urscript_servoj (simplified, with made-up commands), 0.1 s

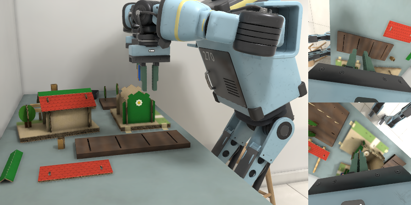R joints 117 32 -83 120 97 -97 39, 392 -103 195, 0 -1 -100, -75 66 -1, 3. L joints 112 56 -79 113 93 -99 -32, 456 273 185, -1 0 -100, 100 1 -1, 20. Torso joints 430. Base. Camera 695 1144 361, -27 -93 -24, -96 28 1
right: servoj([2.0484, 0.5622, -1.4532, 2.0958, 1.6871, -1.6865, 0.6878])
right: rq_move(248)
left: servoj([1.9520, 0.9763, -1.3817, 1.9715, 1.6198, -1.7298, -0.5667])
left: rq_move(209)
set_torso([0.430])
set_base([0.000, 0.000, 0.0000])

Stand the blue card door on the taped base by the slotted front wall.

right: servoj([2.0257, 0.4155, -1.4889, 2.0761, 1.6473, -1.6431, 1.0495])
right: rq_move(253)
left: servoj([1.9507, 0.9758, -1.3822, 1.9716, 1.6187, -1.7282, -0.5664])
set_base([0.000, 0.000, 0.0001])
